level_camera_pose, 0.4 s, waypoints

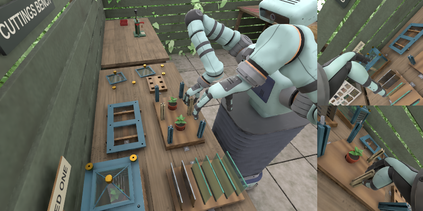R 163 573 613, 0 100 -1, -98 0 -19, 15, tips 13 26 104, 21 53 105, 5 54 105. L 144 312 303, 0 100 0, 98 0 20, 81, tips 13 10 103, 18 -89 104, 3 -90 105. Base. Camera 690, -1 69 72, 100 1 0
R541643403500600499402500481015t500500500i500500500m500500500 L536578326500600500598500520081t500500500i500500500m500500500 B500500500

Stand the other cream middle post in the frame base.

R541643403500600499402500481018t500499500i500501500m500501500
